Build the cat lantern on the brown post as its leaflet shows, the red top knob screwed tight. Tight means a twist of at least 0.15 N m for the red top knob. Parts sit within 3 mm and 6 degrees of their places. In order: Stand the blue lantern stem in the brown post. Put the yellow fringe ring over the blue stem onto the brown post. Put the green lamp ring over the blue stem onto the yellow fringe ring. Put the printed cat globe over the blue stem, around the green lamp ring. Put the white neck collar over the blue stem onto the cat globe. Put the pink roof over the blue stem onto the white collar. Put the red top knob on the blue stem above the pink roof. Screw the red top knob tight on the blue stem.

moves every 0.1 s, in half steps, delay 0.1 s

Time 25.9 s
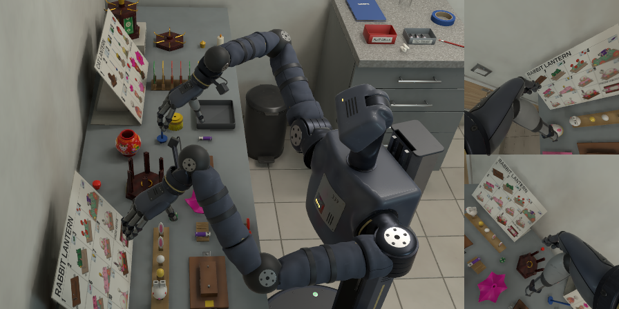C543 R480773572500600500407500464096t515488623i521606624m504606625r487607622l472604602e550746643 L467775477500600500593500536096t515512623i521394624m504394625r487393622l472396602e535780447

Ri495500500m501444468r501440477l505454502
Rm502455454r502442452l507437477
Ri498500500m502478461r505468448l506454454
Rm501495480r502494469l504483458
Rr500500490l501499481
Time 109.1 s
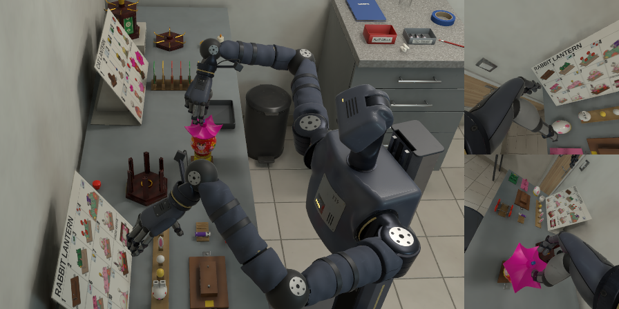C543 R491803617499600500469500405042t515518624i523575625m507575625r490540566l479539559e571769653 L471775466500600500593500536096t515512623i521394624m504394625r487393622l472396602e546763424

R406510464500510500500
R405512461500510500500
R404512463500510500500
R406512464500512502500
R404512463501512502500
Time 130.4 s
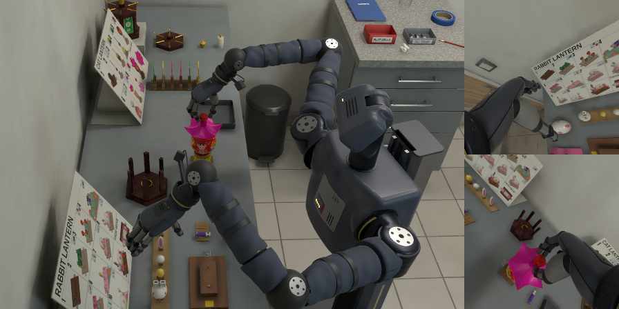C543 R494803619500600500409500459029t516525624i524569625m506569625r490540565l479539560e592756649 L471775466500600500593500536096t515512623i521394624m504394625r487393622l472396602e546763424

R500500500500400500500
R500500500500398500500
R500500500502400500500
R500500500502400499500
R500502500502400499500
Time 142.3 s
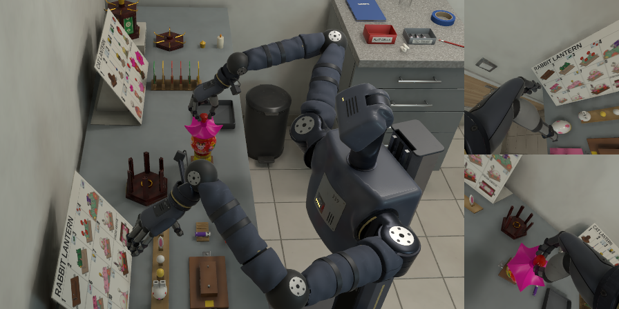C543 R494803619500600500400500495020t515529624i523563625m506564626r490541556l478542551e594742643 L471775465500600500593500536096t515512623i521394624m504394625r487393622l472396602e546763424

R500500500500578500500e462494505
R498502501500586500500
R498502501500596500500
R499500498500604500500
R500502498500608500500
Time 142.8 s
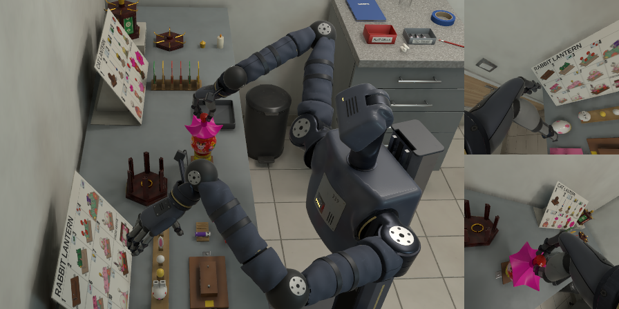C543 R494804619500600500425500566020t515529624i523563625m506564626r490543556l478542551e581735642 L471775466500600500593500536096t515512623i521394624m504394625r487393622l472396602e546763424

R500502500500608500500
R500502502498608500500e396494478
R502502500499608498500e412466455
R502502499499608498500e425452438
R501502496500606498500e436454434
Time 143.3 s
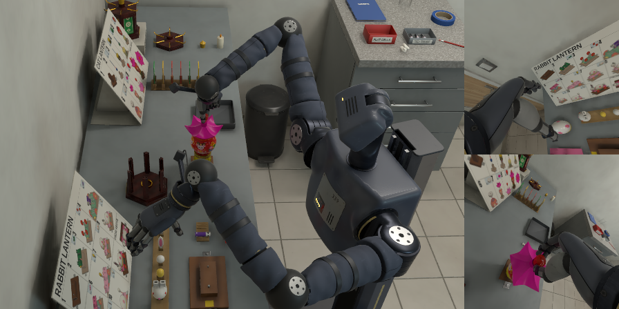C543 R494804619500600500516500599020t515529624i523563625m506564626r490543556l478542551e554730635 L471775466500600500593500536096t515512623i521394624m504394625r487393622l472396602e546763424

R500500498500606500500e448470445
R500500502498598501500
R500502502498576500500e473490475
R501502502498550500500e479476462
R500500498500524500500
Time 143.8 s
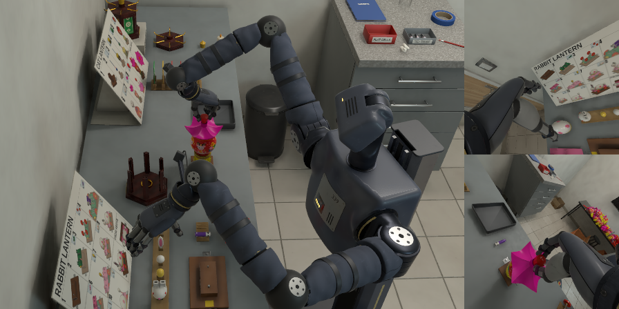C543 R494804619500600500588500548020t515529624i523563625m506564626r490543556l478542551e541723623 L471775466500600500593500536096t515512623i521394624m504394625r487393622l472396602e546763424

R500500498
hold
hold
hold
hold
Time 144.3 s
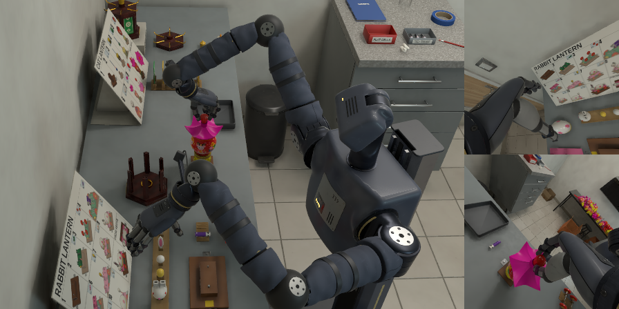C543 R494804619500600500592500539020t515529624i523563625m506564626r490543556l478542551e539720619 L471775466500600500593500536096t515512623i521394624m504394625r487393622l472396602e546763424

R500500498500494500500t500508498i500497499m500495498
R500500500500484500500t500502500i500499500m500499500
R500502500500464500500t500499500i500501500m500501500
R500502500500442500500t500498500i500502500m500503500
R500500500500420500500t500497500i500504500m500504500
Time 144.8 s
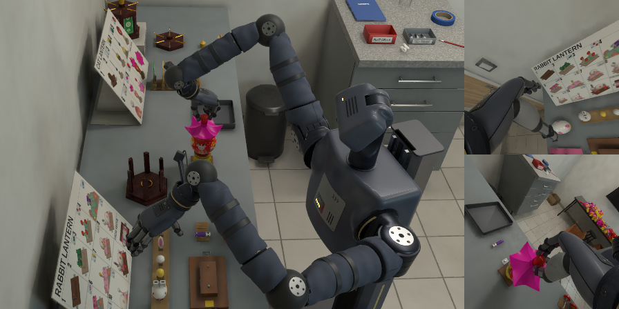C543 R494804619500600500586500551022t515528625i524564625m506565626r490543556l478542551e541720619 L471775466500600500593500536096t515512623i521394624m504394625r487393622l472396602e546763424

R500500500500404500500e548510539
R502498500500396500500t500498500m500502500r500499502l500499501
R502500500500396502500
R500500500500396502500i500501500r500498506l501498505
R500498498500396500500r500499504l501499503
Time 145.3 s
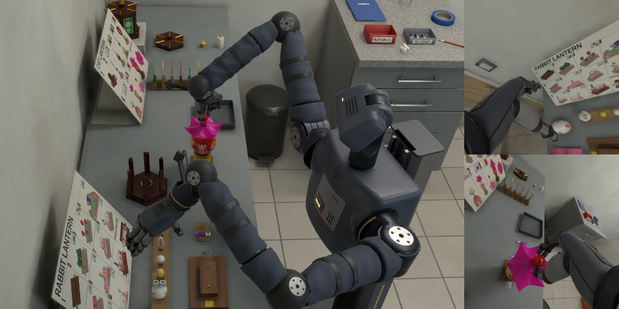C543 R494804619500600500515500599029t515525625i524568625m506569626r490542557l478541552e554722628 L471775466500600500593500536096t515512623i521394624m504394625r487393622l472396602e546763424

R500498498502396500500r501497504l501499506
R502500500502396500500m501500500r501498503e606528531
R502500500500396500500r500499503l500499504
R502500500500400500500l500500502
R500498502500410500500r500501501
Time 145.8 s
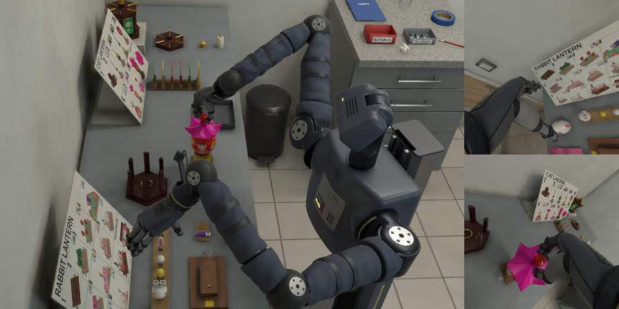C543 R494804619501600500426500567029t515525625i524569625m506569626r490539564l479539559e581729638 L471775466500600500593500536096t515512623i521394624m504394625r487393622l472396602e546763424

R500498502500418500500r500501501
R500500502500422500500r500501501e539556524
R500500502500424502500r500500501
R500500502500424502500r500500501
R501500502500420500500
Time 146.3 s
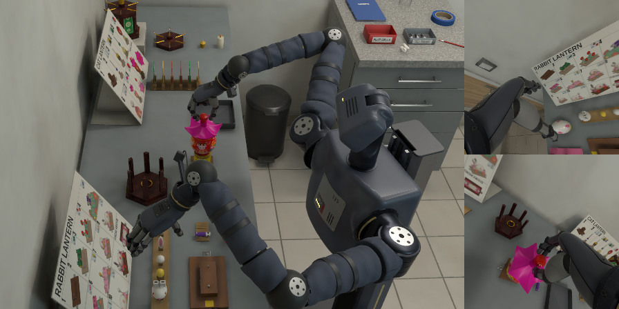C543 R494804619500600500400500495029t515525625i524569625m507569626r490540565l478539560e594743644 L471775465500600500593500536096t515512623i521394624m504394625r487393622l472396602e546763424

R500500500500414498500
R498500500502408500500
R500500500502402500500
R500500500500396500500
R500500500500394500500
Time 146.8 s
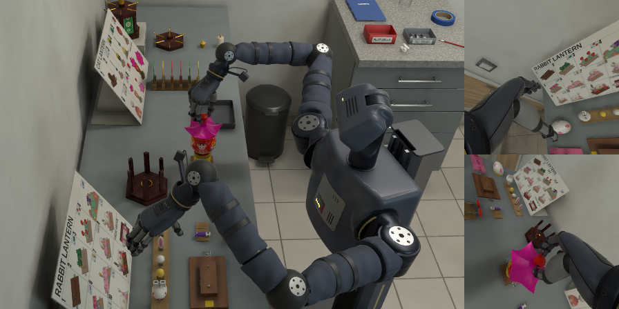C543 R494804619500600500436500423029t515525625i524569625m507569626r490540566l478539560e585763652 L471775466500600500593500536096t515512623i521394624m504394625r487393622l472396602e546763424

R500500500502394499500
R500500500502394499500
R500502500500398498500
R500502500500416498500
R502502500502440499500
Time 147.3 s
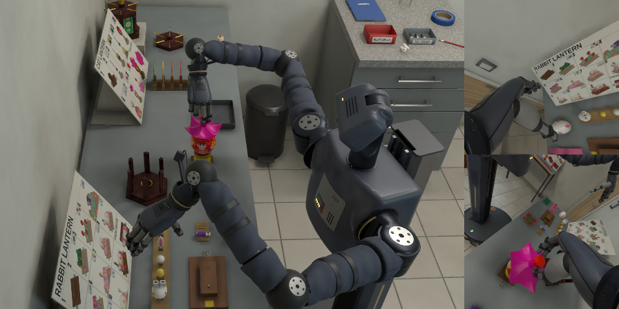C543 R494804619499600499528499404029t515525625i524569625m507569626r490540566l478539560e559771652 L471775466500600500593500536096t515512623i521394624m504394625r487393622l472396602e546763424

R502500500502470499500
hold
R502500500502500500500
hold
R500500500
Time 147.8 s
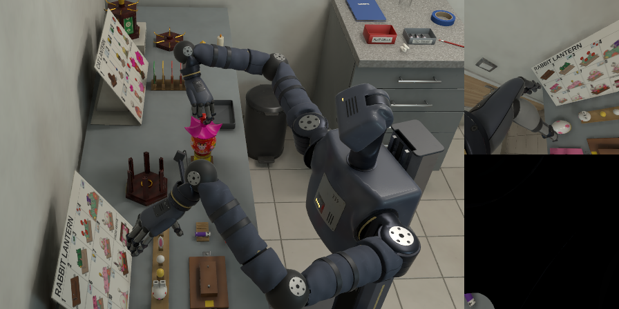C543 R494804619500600499553500415029t515525625i524569625m507569626r490540566l478539560e552773650 L471775466500600500593500536096t515512623i521394624m504394625r487393622l472396602e546763424

Rt500506500i500495500m500494500
hold
Rt500506500i500495500m500494500
Rt500500499i500495500m500499499
Rt500508498i499497499m499495498
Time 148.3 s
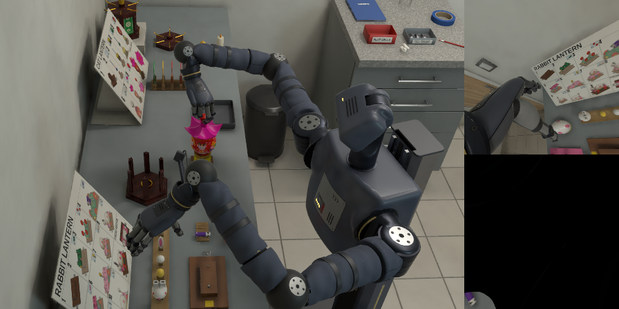C543 R494804619500600500553500415022t515528625i524564626m507565626r490540566l478539560e552773650 L471775466500600500593500536096t515512623i521394624m504394625r487393622l472396602e546763424

R500500500t501519494i499493497m499491496r500500498l501500498
Rt503530490i498489496m499487495r500500497
Rt503530489i498487496m499486494r500500497l501500497
Rt503528489r500500497
Rr500500497l501500497
Ri498486495r500500497
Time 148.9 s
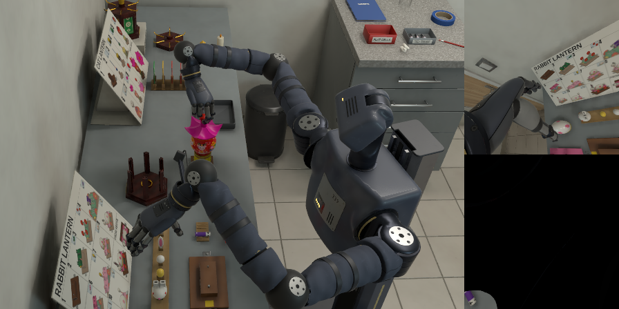C543 R494804619500600500553500415018t515530624i524564625m505564625r490540563l479539557e552773650 L471775466500600500593500536096t515512623i521394624m504394625r487393622l472396602e546763424

R500500500500502500500m500485493r500500497l500500498
R500500500500504500500r500500497l500500498
R502498500500510500500
R502498500500520500500m501485494r500501498l500501498
R500500500500540500500
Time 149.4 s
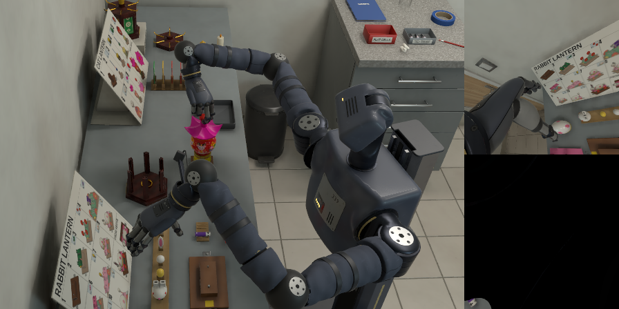C543 R494804619500600500550500413018t515530624i524563625m505564625r491540558l479539553e553772650 L471775466500600500593500536096t515512623i521394624m504394625r487393622l472396602e546763424

R500500500500560500500
R502500499500582500500t502527489r499501499l500501499e573484512
R502500500500598500500
R502500500500604502500
R502500500501606502500r500502499l500501499
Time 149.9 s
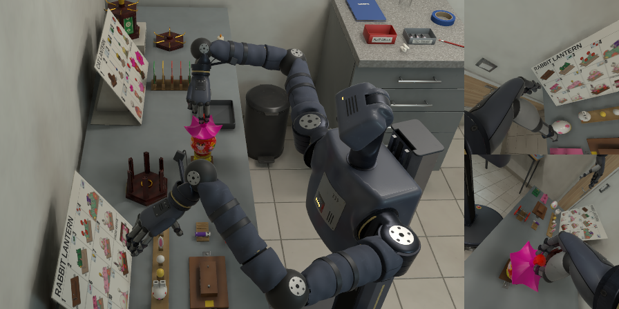C543 R494804619500600500490500401018t514530624i524563625m507564626r490541556l478541551e569769653 L471775466500600500593500536096t515512623i521394624m504394625r487393622l472396602e546763424

R500500498500606500500
R500500500500604500500
R502500500500598502500t505528490i497488496
R502500499501590502500
R500500498502584500500
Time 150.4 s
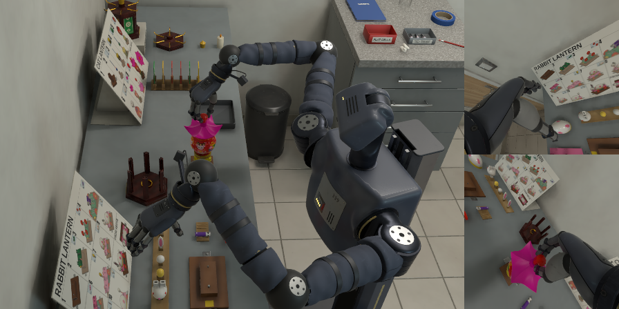C543 R494804619500600500412500452018t514530624i524563625m507564626r490543556l478542551e591756649 L471775466500600500593500536096t515512623i521394624m504394625r487393622l472396602e546763424

R500500498500580500500
R500500498500576500500e489434468
R500500498500578500500e475478492
R500500500500582500500e458492504
R498500501500588500500
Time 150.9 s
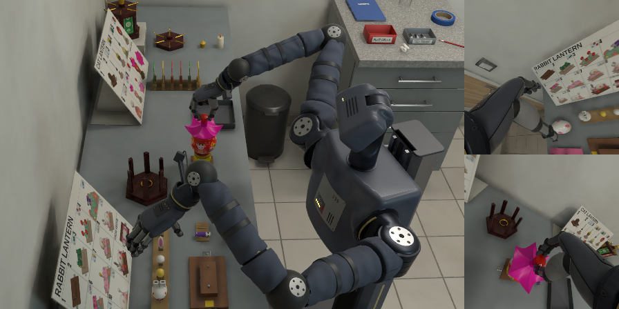C543 R494804618501600500403501525019t515530624i523563625m507564626r490543556l478542551e591738642 L471775465500600500593500536096t515512623i521394624m504394625r487393622l472396602e546763424

R498500500500598500500
R499500498500604500500
R498500500500606500500
R500502500500606500500e391494483
R502502500499606498500e400484471
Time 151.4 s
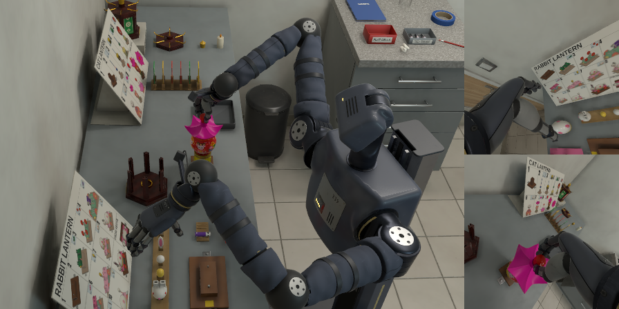C543 R494804619499600500469500595019t515530624i523563625m507564626r490543556l478542551e562733640 L471775465500600500593500536096t515512623i521394624m504394625r487393622l472396602e546763424

R502502500499606498500e413464451
R502500500500606498500e427456440
R502500499500600498500e440456435
R500500498498588500500e455472451
R500500500498574501500t508528489m498484493
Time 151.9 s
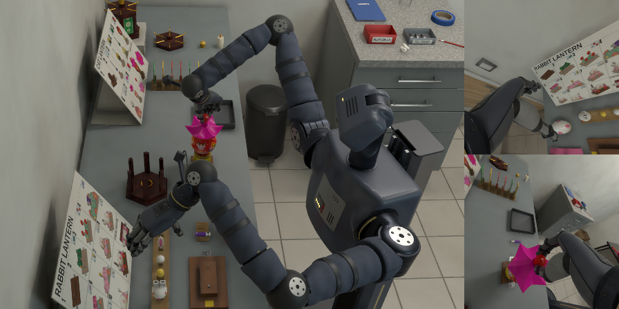C543 R494804619500600501553499585019t512530624i523562625m507565626r490543556l478542551e546724628 L471775465500600500593500536096t515512623i521394624m504394625r487393622l472396602e546763424

R500500502500562502500
R500500500500550500500e482500489
R500500500500540500500e486486476
R500500500500528500500e489478468
Rt511528489
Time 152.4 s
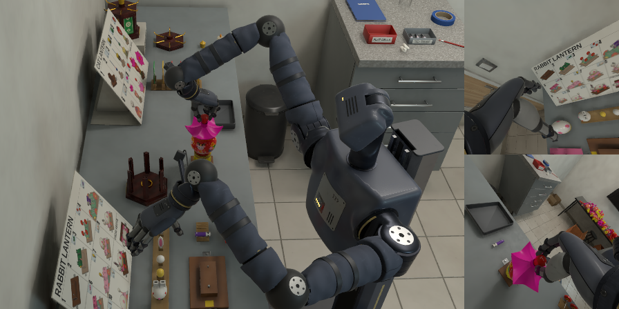C543 R494804619500600500589500545018t511530624i523562625m506565626r490543556l478542551e540722622 L471775466500600500593500536096t515512623i521394624m504394625r487393622l472396602e546763424

R500500498498504500500
Rt513528489
hold
Rt508516495i499494498m499490496
Rt500502500i500499500m500499500
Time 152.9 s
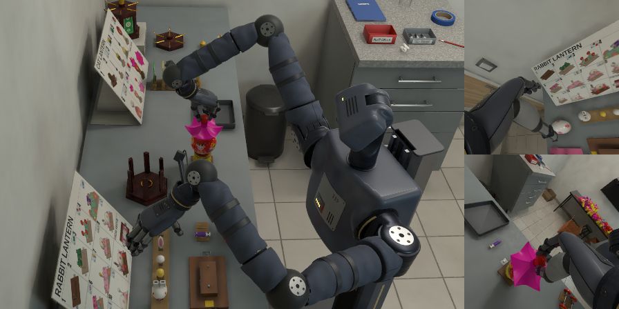C543 R494804619500600500592500540018t510530624i523562625m507565626r490543556l478542551e539721619 L471775466500600500593500536096t515512623i521394624m504394625r487393622l472396602e546763424

R500498500t500499500i500501500m500501500
Rt500498500i500503500m500503500
Rt501497500i500504500m500504500
Rt502493499i500508500m500506499r500499502l500499501
R502500500t504491500i500511500m500508499r500499504l500498504
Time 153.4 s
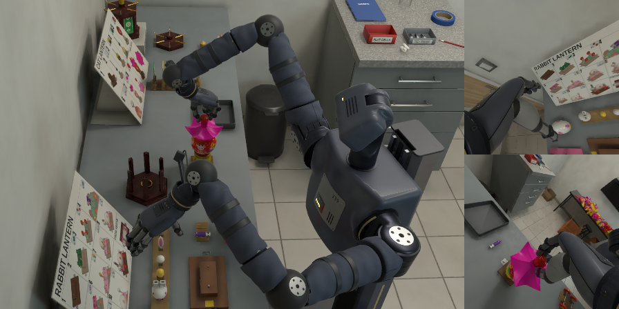C543 R494804619500600500592500539025t509527624i524564625m506568626r490543556l478542551e539721619 L471775466500600500593500536096t515512623i521394624m504394625r487393622l472396602e546763424

Rt504493500r500497504l501497504
Rm500503500r500499505l501499505
Rt502499500
R500498500r500500502l500500503
R500496500r500500502
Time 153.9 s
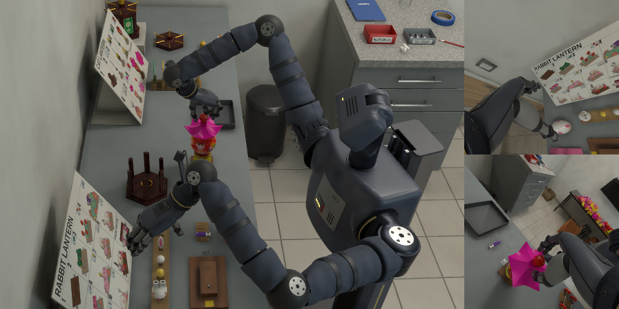C543 R494804619500600500592500539042t514518624i524575625m506576625r490541562l479540556e540721620 L471775466500600500593500536096t515512623i521394624m504394625r487393622l472396602e546763424

R500486500r500500502l500500502
R501468504r500500502
R504456517r500500502
R510456542
R516462568r500500501l501499501
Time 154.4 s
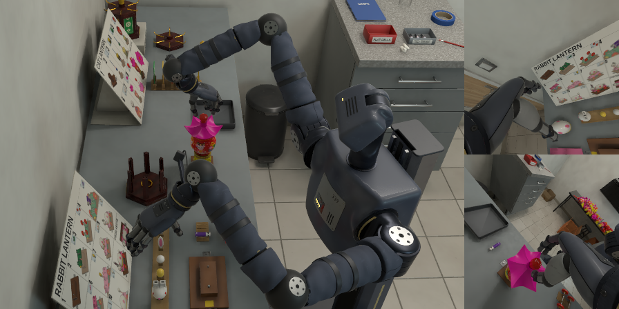C543 R494798620500600500592500539043t515518624i524575625m506576625r490540565l478540559e542719619 L471775465500600500593500536096t515512623i521394624m504394625r487393622l472396602e546763424

R519472587
R518482591
R518486585
R515486572
R510488556
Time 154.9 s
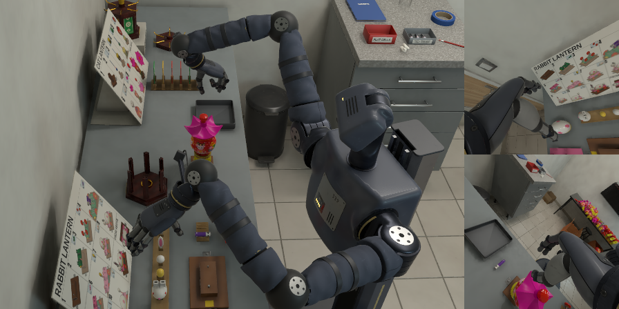C543 R499791642500600499592500539043t515518624i524575625m506576625r490540566l479539560e551720626 L471775466500600500593500536096t515512623i521394624m504394625r487393622l472396602e546763424

R507492537
R504496517
hold
hold
hold
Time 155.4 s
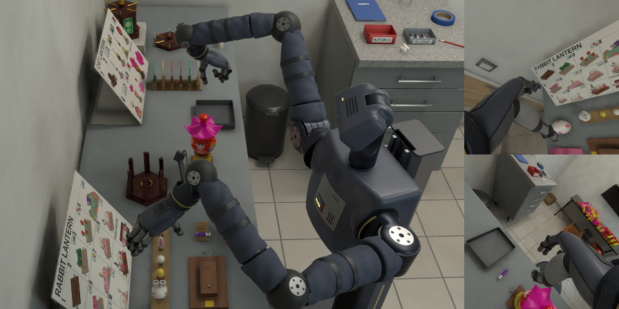C543 R501789651500600499592500539043t515518624i524575625m506576625r490540566l479539560e553721628 L471775466500600500593500536096t515512623i521394624m504394625r487393622l472396602e546763424

hold
hold
hold
hold
hold
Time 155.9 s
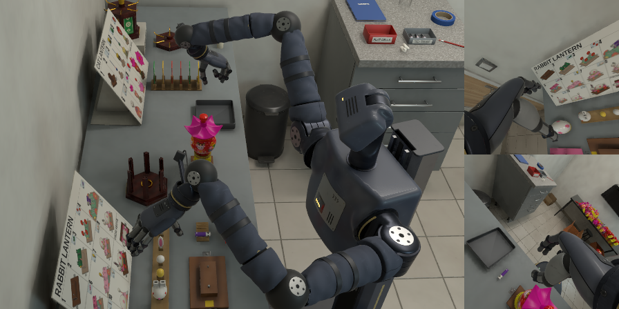C543 R501789651500600500592500539043t515518624i524575625m506576625r490540566l479539560e553721627 L471775466500600500593500536096t515512623i521394624m504394625r487393622l472396602e546763424

hold
hold
hold
hold
hold
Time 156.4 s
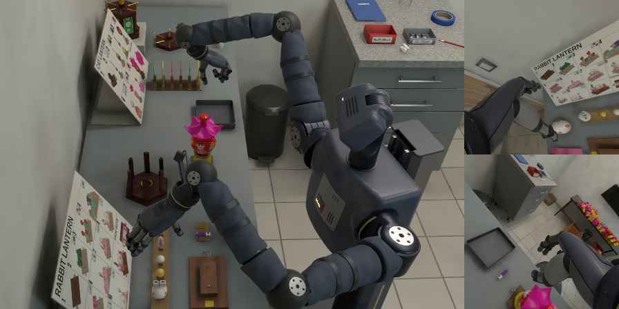C543 R501789651500600500592500539043t515518624i524575625m506576625r490540566l479539560e553721627 L471775466500600500593500536096t515512623i521394624m504394625r487393622l472396602e546763424

done
